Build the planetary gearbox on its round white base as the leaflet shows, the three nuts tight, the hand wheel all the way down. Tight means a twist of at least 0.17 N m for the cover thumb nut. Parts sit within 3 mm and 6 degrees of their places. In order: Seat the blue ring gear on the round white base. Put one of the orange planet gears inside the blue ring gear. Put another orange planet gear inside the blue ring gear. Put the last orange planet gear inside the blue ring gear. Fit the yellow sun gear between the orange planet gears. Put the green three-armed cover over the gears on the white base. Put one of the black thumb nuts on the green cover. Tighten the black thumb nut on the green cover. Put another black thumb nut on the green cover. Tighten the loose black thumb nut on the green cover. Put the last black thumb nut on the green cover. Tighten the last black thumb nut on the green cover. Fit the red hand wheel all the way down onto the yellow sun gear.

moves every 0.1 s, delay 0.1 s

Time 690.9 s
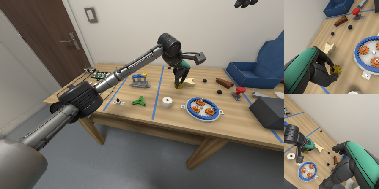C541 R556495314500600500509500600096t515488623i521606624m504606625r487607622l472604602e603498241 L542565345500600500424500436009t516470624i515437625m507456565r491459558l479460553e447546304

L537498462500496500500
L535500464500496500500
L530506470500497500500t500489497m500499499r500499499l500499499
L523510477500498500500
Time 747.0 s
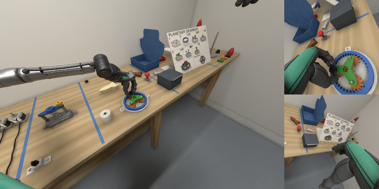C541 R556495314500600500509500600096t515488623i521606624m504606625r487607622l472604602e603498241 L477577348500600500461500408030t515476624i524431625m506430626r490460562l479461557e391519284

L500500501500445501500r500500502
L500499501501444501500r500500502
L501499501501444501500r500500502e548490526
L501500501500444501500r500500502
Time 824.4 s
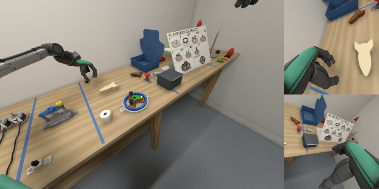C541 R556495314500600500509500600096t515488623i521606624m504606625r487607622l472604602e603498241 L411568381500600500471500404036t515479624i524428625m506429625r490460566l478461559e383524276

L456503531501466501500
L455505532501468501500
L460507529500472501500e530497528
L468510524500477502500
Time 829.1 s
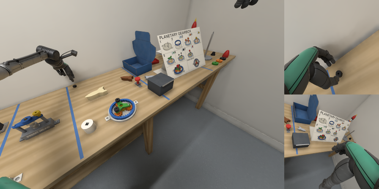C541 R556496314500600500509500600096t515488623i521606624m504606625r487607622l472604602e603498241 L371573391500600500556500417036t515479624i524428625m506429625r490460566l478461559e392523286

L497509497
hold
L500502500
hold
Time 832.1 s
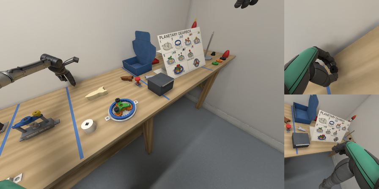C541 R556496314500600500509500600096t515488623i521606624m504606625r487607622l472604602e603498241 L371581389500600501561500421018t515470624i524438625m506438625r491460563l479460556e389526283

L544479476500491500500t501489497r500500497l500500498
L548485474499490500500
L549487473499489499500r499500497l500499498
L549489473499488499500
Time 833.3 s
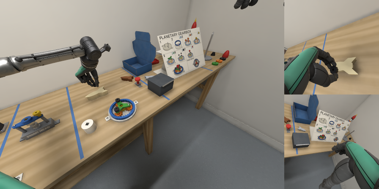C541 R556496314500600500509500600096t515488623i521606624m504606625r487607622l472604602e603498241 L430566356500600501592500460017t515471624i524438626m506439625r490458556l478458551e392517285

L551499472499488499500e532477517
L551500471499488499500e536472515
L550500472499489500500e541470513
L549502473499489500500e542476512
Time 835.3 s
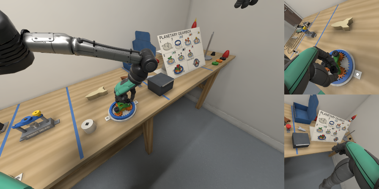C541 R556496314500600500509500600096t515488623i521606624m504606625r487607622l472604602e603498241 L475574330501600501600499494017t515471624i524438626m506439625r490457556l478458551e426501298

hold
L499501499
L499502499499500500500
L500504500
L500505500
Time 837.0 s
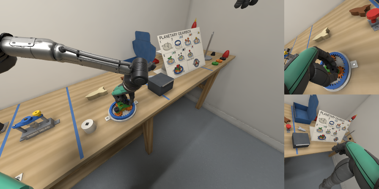C541 R556496314500600500509500600096t515488623i521606624m504606625r487607622l472604602e603498241 L475577330500600500575500434016t515470624i524439625m506439625r490457556l478458551e416500294

L500501499499555499500t501482494e445533478
L500500499499555499500
L500500499500555500500t502479493i498511496m500510495
L500501499500554500500t502477492i498512496m500511495
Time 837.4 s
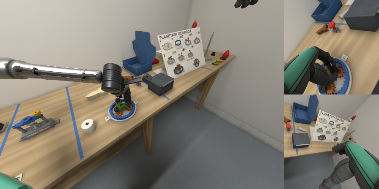C541 R556495314500600500509500600096t515488623i521606624m504606625r487607622l472604602e603498241 L475577330500600499504499400016t515470624i524439625m506439625r490457556l478458551e394510284

L500501500500550499500
L500500500500546499500t502476492i498513496m500512495
L500500500500543499500
L500501500500543500500
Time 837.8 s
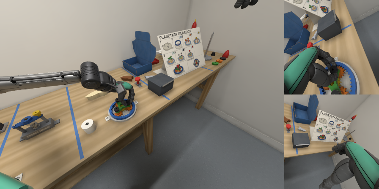C541 R556496314500600500509500600096t515488623i521606624m504606625r487607622l472604602e603498241 L475577330500600500436500423016t515470624i524439625m506439625r490457556l478458551e383519275

Re500500500 L500501500500544500500t502478493i498511496m500511496e504510508
L500501500500547500500t502480493i498510496m500510496e510513515
L500501500499549500500t502483495i499509497m500508497
L500502500499552500500t501484495i499508497
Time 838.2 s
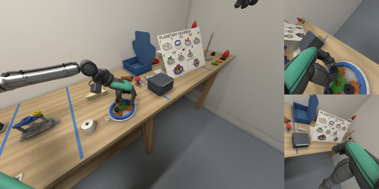C541 R556495314500600501509500600096t515488623i521606624m504606625r487607622l472604602e603498241 L475577331500600500403500477016t515470624i524439625m506439625r490457556l478458551e384523277

L500502500500554501500
L500501500500555501500
L500501500499555501500t500483494i498509497e541499532
L500501500499556501500t501481494i498510497m499509496
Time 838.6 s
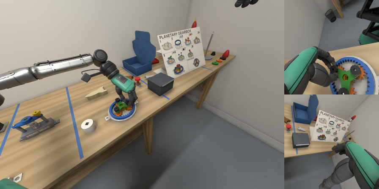C541 R556495314500600501509499600096t515488623i521606624m504606625r487607622l472604602e603498241 L475576330500600501414500551017t516470624i524438625m506439625r490457556l478458551e395524289

L500501500500554501500t501480494i498511497m499510496e544494525
L500501500500538501500t501478492i498512496m499511495
hold
L500501500500504502500t500479493m500509496
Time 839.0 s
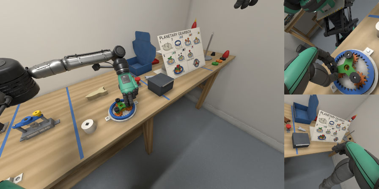C541 R556496314500600500509500600096t515488623i521606624m504606625r487607622l472604602e603498241 L475577330501600500468501595016t516470624i525438625m506440625r490457556l478458551e411523299

Li497511496
Lt500482495i498509497m500508497
L498500500500498501500t500492498i499504499m500503499
L497500500500494501500t500500499i501500500m499500500
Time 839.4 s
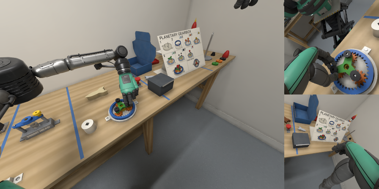C541 R556496314500600500509500600096t515488623i521606624m504606625r487607622l472604602e603498241 L475577330501600500471501596016t516470624i524438625m506440625r490457556l478458551e412523299

L497500501501483501500t500501500i500499500m500499500
L497500500501470501500t501501500i500498500m500499500e477497488
L497500500501458501500t501502500i500498500m500499499
L498500500500450500500t501504500i500495500m500496499
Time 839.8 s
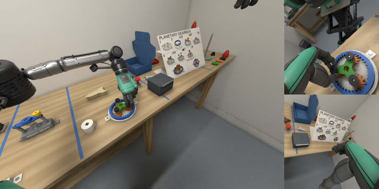C541 R556496314500600500509500600096t515488623i521606624m504606625r487607622l472604602e602498241 L474577330500600500449500586021t516472624i525437625m506437626r490457556l478458551e406523296

L499500500500446500500t499505500i499494500m500494499r500502503l500501501e461499470
L499499500501445500500t499503500m501493499r500502506l500502505
L500498499501446500500t499501500m501497500r500501504l500501504
L501499498501447500500r500500503l501501506
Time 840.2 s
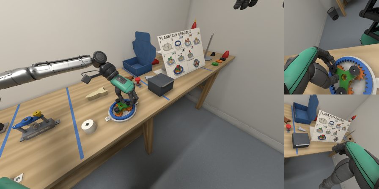C541 R556496314500600500509500600096t515488623i521606624m504606625r487607622l472604602e603498241 L474578331499600500404499528031t516476624i524431625m506430625r490459559l478460552e391523285

L501499498501450499500r500500502
L501499499501453499500l501501504
L501499499500455499500r500500502l500500502e493497491
L502499499500455500500r500500502
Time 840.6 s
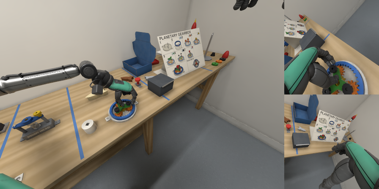C541 R556496314500600500509500600096t515488623i521606624m504606625r487607622l472604602e603498241 L474578330499600500410499456032t515476624i524430625m507430625r490459563l479461558e382524275

L501499499500454500500r500500502
L501499500500451500500r500500502
L501499500500447501500
L501499501501445501500
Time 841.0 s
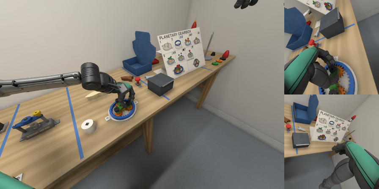C541 R556496314500600500509500600096t515488623i521606624m504606625r487607622l472604602e603498241 L474577330500600499457499410032t515476624i524430625m507430625r490459565l478461559e384521277

L501500501501445501500
L501500501500445501500e546484535
L500500501500445501500e550484531
L500499500500445502500e549488526
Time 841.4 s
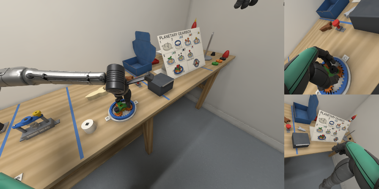C541 R556496314500600500509500600096t515488623i521606624m504606625r487607622l472604602e603498241 L475577330501600500535500406032t515476624i524430625m507430625r490459566l478461559e400515291

L500500500499445501500e548482519
Re501499498 L501500500499445501500e547475511
L500498500500448501500e543476506
L500499499500465501500
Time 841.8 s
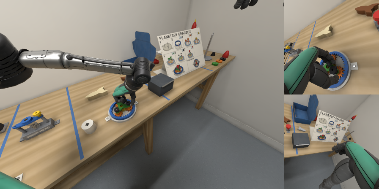C541 R556496314500600501509499600096t515488623i521606624m504606625r487607622l472604602e603498241 L475577331501600500591499460032t515476624i524430625m507430625r490459566l478461559e419508298

hold
hold
hold
Lt500498500i500503500m500502500
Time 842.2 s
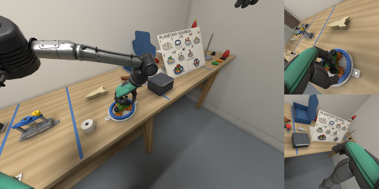C541 R556495314500600500509500600096t515488623i521606624m504606625r487607622l472604602e603498240 L475577330500600500599500489032t515476624i524430625m507430625r490459566l478461559e425505299

L501500500500502500500t500496500i500505500m500505500
L500500500500504500500t500496500i500505500
L500500500500505500500t500496500i500506500m500505500
L500500500500507500500t500497500i500505500m500505500
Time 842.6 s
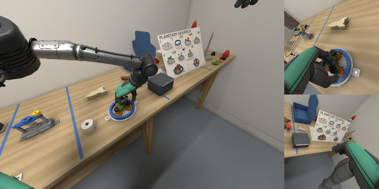C541 R556495314500600500509500600096t515488623i521606624m504606625r487607622l472604602e602498241 L475577330500600500599500486024t515473624i524434626m507434625r490459566l478461559e425505299

L500499500500512500500t500497500m500502500
L500499499499524500500t499499500i500501500m500499500e487494494
L500500499499535500500t500491498i499506498m499505498r500500499
L500500499500544500500t501481494i498511496m499510496r500500497l501500497
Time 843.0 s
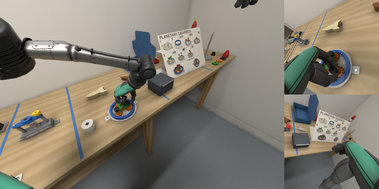C541 R556495314500600500509500600096t515488623i521606624m504606625r487607622l472604602e603498241 L475577330500600500594500467020t516471624i524437626m507435626r490459566l478461559e422504298

L500500499500550499500t501480493i498512496m499511496e463497483
L499500499500552499500t501479493i498512496m500510496r500500497
L499499498500553500500t502477491i497513495m500511495r500500497l501500498
L499500498500553500500t502475490i497514495m500512495l500500498e450526474
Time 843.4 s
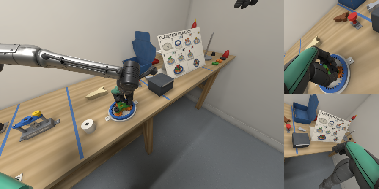C541 R556496314500600500509500600096t515488623i521606624m504606625r487607622l472604602e603498241 L475577330500600500551500414016t516469624i524439625m505437625r490459563l479461557e408503291

L499500499500553500500r500500497l500500498
L499500499500553499500l500500498e457534469
L499500499499552499500t501476491r500499497l500499498
L499500500499549499500
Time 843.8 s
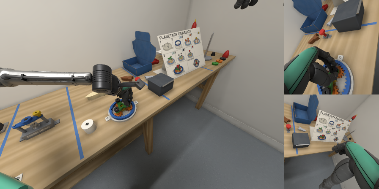C541 R556496314500600500509500600096t515488623i521606624m504606625r487607622l472604602e603498241 L475577330499600500476500403016t517468624i524439625m505437625r490460559l479461554e388515280

L499500500500546499500t500478492i497514495r499499498l500499498
L498500500500544499500t500479492i497513495m500511495r499499498
L498500501500543499500t500480493i498512496l500499499
L498500501499544500500t500481493m501510496r500499499l500499499e507508510
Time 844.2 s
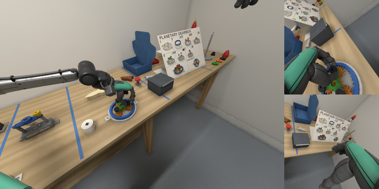C541 R556496314500600500509500600096t515488623i521606624m504606625r487607622l472604602e603498241 L475577330499600500419500441016t516468624i524439625m505437625r490458557l478459552e382521274

L498501501499548500500r500499499
L499501501499552500500t499482494i497511496
L499501501499553500500t500481493i497512496
L499501501499553500500
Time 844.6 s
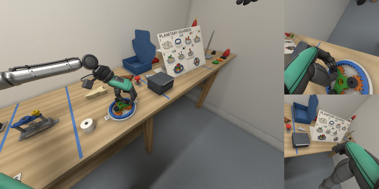C541 R556494314500600500509500600096t515488623i521606624m504606625r487607622l472604602e602497240 L474576330500600501400500506016t516469624i525438625m507437625r490457556l478458551e387522280

L499501501499554501500
L499501501499554501500t501479492i497513495m499512495e542500531
L499500501499553501500
L499500501499547501500e539494521
